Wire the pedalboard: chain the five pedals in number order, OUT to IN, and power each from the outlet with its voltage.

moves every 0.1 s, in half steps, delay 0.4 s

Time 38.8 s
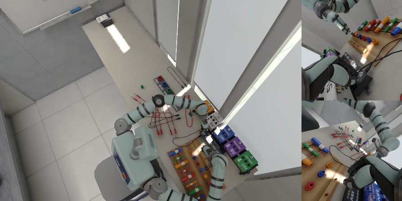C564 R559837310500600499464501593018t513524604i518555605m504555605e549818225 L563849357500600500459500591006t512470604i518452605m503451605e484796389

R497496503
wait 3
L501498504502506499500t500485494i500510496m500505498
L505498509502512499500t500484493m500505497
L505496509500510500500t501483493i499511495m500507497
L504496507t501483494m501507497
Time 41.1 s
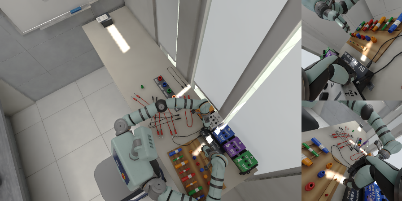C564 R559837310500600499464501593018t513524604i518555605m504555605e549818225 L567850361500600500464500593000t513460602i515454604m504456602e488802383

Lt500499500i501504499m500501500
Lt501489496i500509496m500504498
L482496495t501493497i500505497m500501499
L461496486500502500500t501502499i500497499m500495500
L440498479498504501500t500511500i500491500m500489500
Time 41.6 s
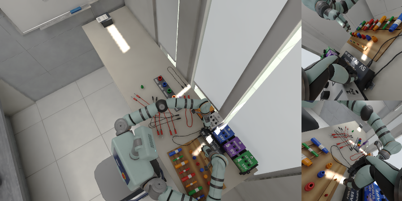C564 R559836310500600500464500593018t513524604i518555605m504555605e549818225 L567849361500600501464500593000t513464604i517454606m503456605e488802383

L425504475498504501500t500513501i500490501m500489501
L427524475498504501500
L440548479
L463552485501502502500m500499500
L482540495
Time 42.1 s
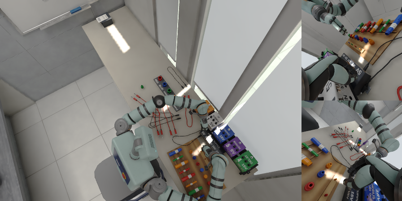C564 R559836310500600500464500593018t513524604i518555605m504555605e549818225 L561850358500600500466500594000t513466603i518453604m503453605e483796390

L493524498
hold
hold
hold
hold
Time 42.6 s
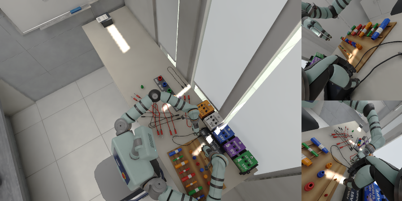C564 R559837310500600500464500593018t513524604i518555605m504555605e549818225 L548861353500600500468500595018t513476604i518445606m503445605e477796399

L496508501
L494520502499498498500
L494532502
L496536501500498500500
L496530501
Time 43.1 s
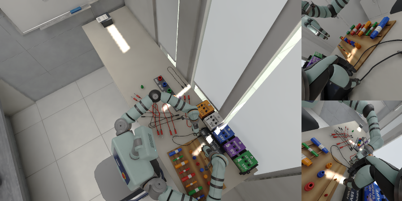C564 R559836310500600500464500593018t513524604i518555605m504555605e549818225 L548862353500600500468500595018t513476605i518445606m503445605e477796399

L496520501t500497500i500504500m500503500
Lt500495500i500507500m500505500
L496502501t500495500m500505500
Lt500495500i499508499m500506500
Lt500495500i499508499m500506500
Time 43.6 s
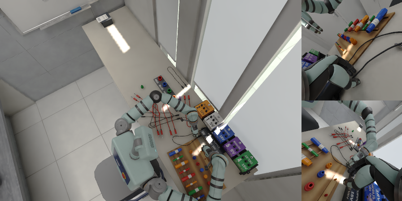C564 R559837310500600500464500593018t513524604i518555605m504555605e549818225 L548871353500600500466500594018t513476605i518445606m503445605e478801400

L497502503500500500500t500495500i500507499m500506500
Lt500495500m500505500
L498502501t500495500i500506499m500506500
Lt500493500m500506500
hold
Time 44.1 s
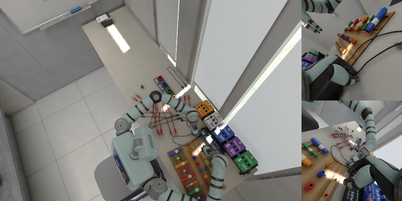C564 R559836310500600500464500593018t513524604i518555605m504555605e549818225 L548871353500600500466500594002t513469605i518455606m503454606e478802400

Lt501484495i499509497m501506497
Lt502471488i497517492m501510494
Lt504463482i496522488m502513492
hold
L489502497
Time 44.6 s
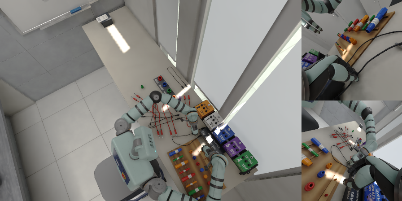C564 R559836310500600500464500593018t513524604i518555605m504555605e549818225 L548871353500600500466500594000t513468606i518457606m503459607e478801400

L478500494
L464498489m502510494
L452498484
L447496481
L447496481
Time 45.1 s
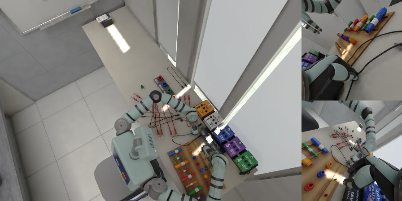C564 R559837310500600500464500593018t513524604i518555605m504555605e549818225 L547871353500600500466500594000t513465606i519458605m503462605e478801400

L451498480498498501500
L451498480
L458496484500498500500
L472496489i496522488
L483498492t503472487i497517491m501506496
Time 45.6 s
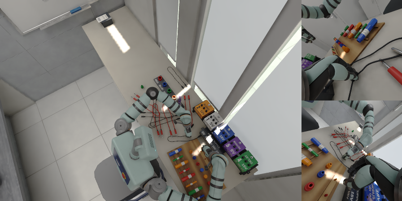C564 R559836310500600500464500593018t513524604i518555605m504555605e549818225 L535871348501600500466500594000t513465606i519458605m503462605e473796404

Lt501489495i499504497m501495499
Lt500507498i499489500m500486500
Lt499513499i500487500m498485500
L498494501t498517500i499488500m498485501
L498492501t499510500i499494500m499494500
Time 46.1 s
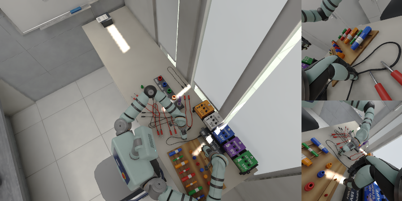C564 R559836310500600500464500593018t513524604i518555605m504555605e549818225 L527871345501600500465501594000t513464606i519458606m505461605e470791405

L502478501500498500500t500503500i499499500
L507458504i500501500
L528450513500494500500
L556450524500486500500
L575466531500482500500
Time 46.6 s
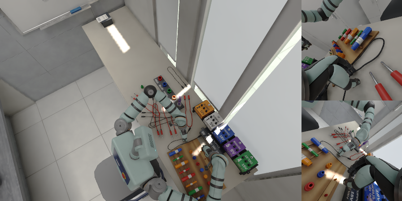C564 R559836310500600500464500593018t513524604i518555605m504555605e549818225 L527870345500600500464501593020t513477604i517444605m503444605e469791405

L582486534500480500500
L566500528500484500500
L538508517501490498500
L517506508
hold
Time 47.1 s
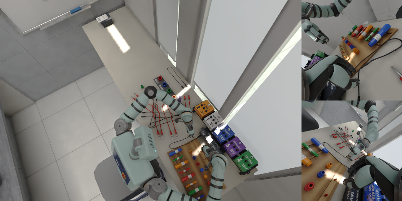C564 R559836310500600500464500593018t513524604i518555605m504555605e549818225 L541860351500600500454500589019t513476604i518445605m503445605e471789402

hold
hold
L493498506500486500500
L491498511498470501500
L487498514500462500500
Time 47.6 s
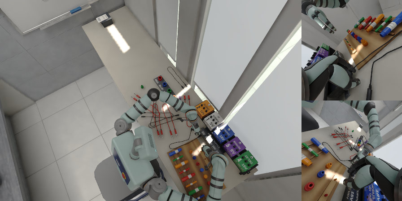C564 R559836310500600500464500593018t513524604i518555605m504555605e549818225 L549861354500600500449500586019t513476604i518445605m503445605e475792399

L486498516500458500500
L487500514500456500500
L487506514500456500500
L487514514500456500500
L487520514500458500500
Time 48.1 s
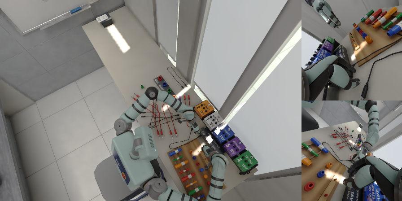C564 R559836310500600500464500593018t513524604i518555605m504555605e549818225 L548862356500600500431500572019t513476604i518445605m503445605e472787400

L491530511502472499500
L495536505502488499500
L497528503500496500500
L498516501t500498500i500503500m500502500
Lt500496500i500505500m500504500
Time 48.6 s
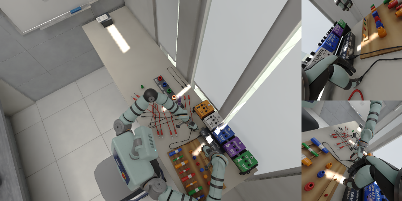C564 R559836310500600500464500593018t513524604i518555605m504555605e549818225 L545866360500600499408501540019t513476604i518445605m503445605e471774389

L496502499i500505500m500504500
Lt500496500i500506500m500504500
Lt500496500i500506499m500504500
Li500507499m500504500
Lt499500500i500506500m501500500
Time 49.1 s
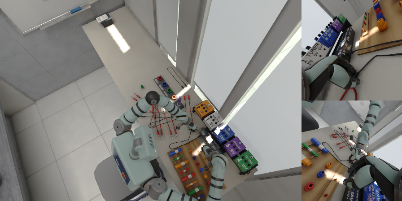C564 R559836310500600500464500593018t513524604i518555605m504555605e549818225 L545871360501600500407501536014t513474604i518448606m503447605e475775385

Lt500498499i500502499m501501499
Lt501492498i499504498m500502499
Lt502487496i499506497m500504499
Li499507497
L498498501t501488496i500508497m500504498
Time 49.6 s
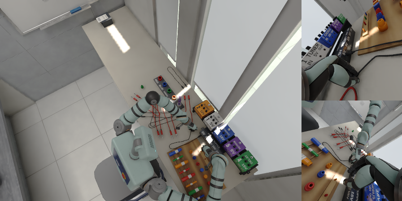C564 R559836310500600500464500593018t513524604i518555605m504555605e549818225 L545871360501600500407501536008t513473605i518453606m503450605e475775385

L502480499501510502500
L507456494500520500500
L515436488500534500500e484522548
L522426483500546500500e493542552
L524430481499552498500e504554545
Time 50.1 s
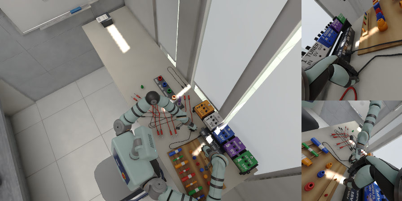C564 R559837310500600500464500593018t513524604i518555605m504555605e549818225 L545871360500600500407500537006t513470604i518453605m503451605e475775385

L529440484499554498500
L538456487500554500500
L544472494500550500500
L542486503499536498500
L534494509499520498500
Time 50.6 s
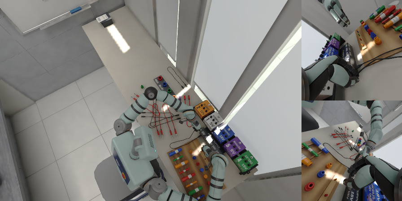C564 R559836310500600500464500593018t513524604i518555605m504555605e549818225 L551854356500600501428500570006t513470604i518453605m503451605e472782396

L517496510
hold
hold
hold
hold
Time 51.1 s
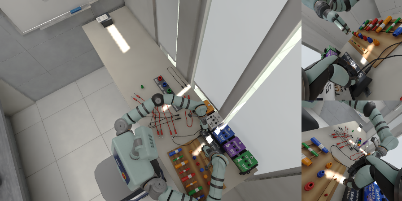C564 R559837310500600500464500593018t513524604i518555605m504555605e549818225 L563850356500600500455500590006t513470604i518453605m503451605e482795391

hold
L499498504500504500500t502483494i499511496m501506498
L503498510500508500500t502482493i499512495
L505498509500506500500
L504498507m500507497
L504498505
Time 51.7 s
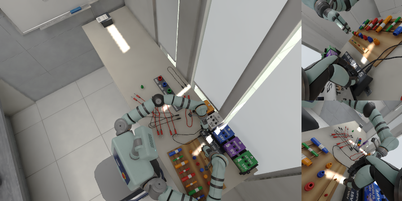C564 R559836310500600500464500593018t513524604i518555605m504555605e549818225 L563849357501600500455500589006t513470604i518453605m503451605e483795390

L504496507
hold
hold
hold
hold
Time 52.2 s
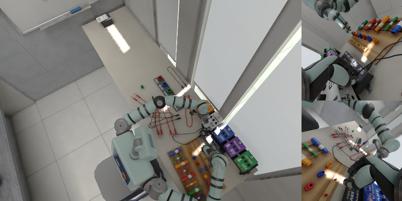C564 R559836310500600500464500593018t513524604i518555605m504555605e549818225 L565850358500600500459500591005t514470604i519454605m504451605e485798387

L499496502t501479491i497515493m500507496
L502496506t501476489i497517492m500509496
L504498507t501475489i499518492
L507498509i500518491
hold
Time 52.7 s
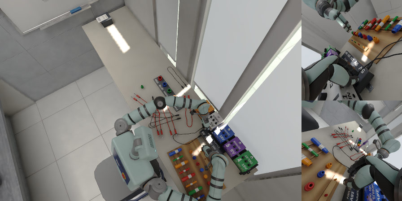C564 R559836310500600500464500593018t513524604i518555605m504555605e549818225 L565850359500600500459500591005t514470604i519453605m504451605e486799387

hold
L497498505
Lt500480491i497515494m501508497
Lt500486494i497510496m501506497
L499504504t499494497i497505498m501504498
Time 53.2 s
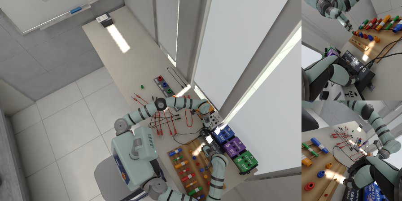C564 R559836310500600500464500593018t513524604i518555605m504555605e549818225 L567849360500600500459500591004t515469604i519453605m503452605e487800385

L502506506t499499500i496501500m500502499
hold
L504506507
hold
Li499502499
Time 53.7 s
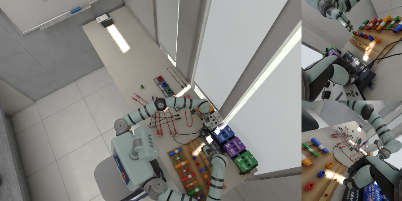C564 R559836310500600500464500593018t513524604i518555605m504555605e549818225 L567848360500600500459500591000t514464602i519457604m503453605e487800385

hold
hold
L500506506t500500499i499501499m501501499
L497506503t500505501i500496500m500498500
L496506501t500510501i500490500m500494500
L495504504500500500500t500511502i500488501m500492501
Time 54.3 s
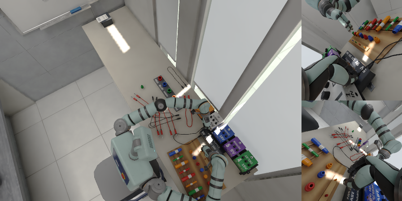C564 R559836310500600500464500593018t513524604i518555605m504555605e549818225 L567848360500600500459500591000t513465603i518457605m503452605e488801384

L494498502t500510501i500489501m500493500
L493490498t500505500i499493500m500497500
L488478495t500502500i500498500
L482468497i500501500
L470456504
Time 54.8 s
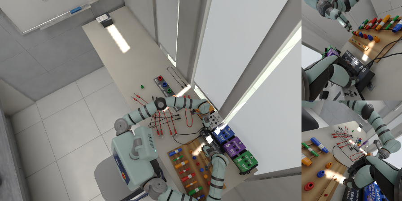C564 R560837310500600500464500593018t513524604i518555605m504555605e549818225 L567850360500600500459500591012t513472604i518448605m503447605e487800386

L453448517500502500500
L425452537500504500500
L403462556500506500500
L393472565498508501500
L392482569499510502500
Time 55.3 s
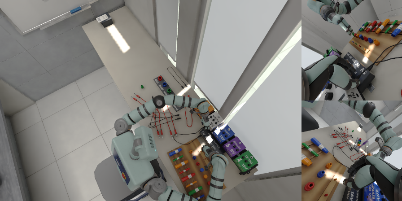C564 R559836310500600500464500593018t513524604i518555605m504555605e549818225 L564843360500600500459500591021t513477604i518444605m503444605e483794388

L395488570501510502500
L395494570501510502500
L393496571499510504500
L398496567499510504500e418500533
L421498553
